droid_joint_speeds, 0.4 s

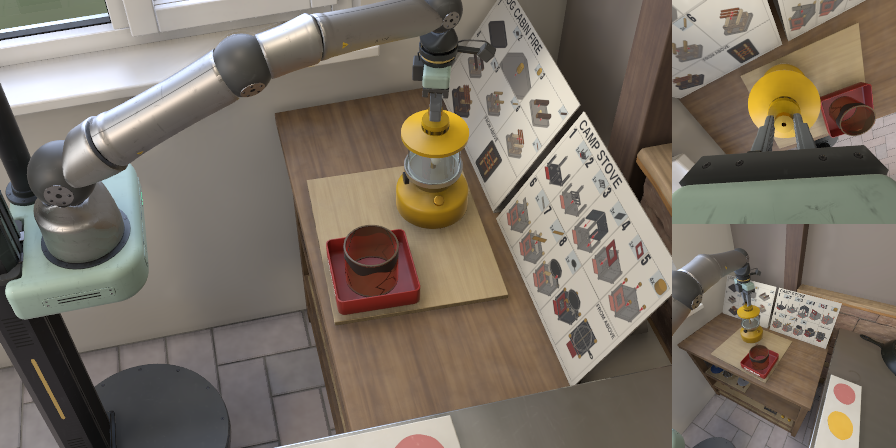R joints 7 57 32 46 -26 82 -145, 728 61 1074, 0 0 -100, -33 -94 -1, 27. Torso joints 580. Base. Camera 329 -1199 2209, 10 66 -74, 98 -20 -5

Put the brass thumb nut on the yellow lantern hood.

[0.00, 0.01, 0.00, 0.01, 0.00, -0.03, 0.00, 0.83, 0.000, 0.000, 0.000, 0.000]
